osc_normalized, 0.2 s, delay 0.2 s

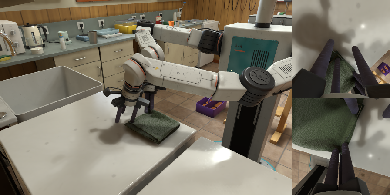R 555 -244 26, 27 16 -95, 86 -49 16, 10. L 671 -277 35, 5 -34 -94, -51 -82 26, 57. Camera 1100 282 488, -63 -63 -46, -70 72 -2

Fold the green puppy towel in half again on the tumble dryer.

[0.000, 0.000, 0.000, 0.000, 0.000, 0.000, 0.91, 0.017, 0.002, 0.000, 0.000, 0.000, 0.000, 0.03]
